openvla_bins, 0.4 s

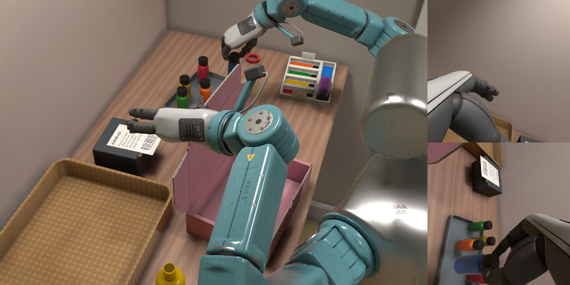R 51 -219 1362, -13 34 93, -95 24 -22, 11, tips 16 27 124, 16 62 126, 7 44 65. L -73 -48 897, -23 -19 95, 97 -11 22, 96, tips 15 12 123, 21 -106 124, 4 -106 125. Base. Camera 960, 1 -72 -69

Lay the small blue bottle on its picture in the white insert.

193 112 159 152 152 153 0 128 128 128 128 128 128 128 129 128 128 128 128 128 128 128 255 128 128 128 128 128 128 128 128 128 128 128 128
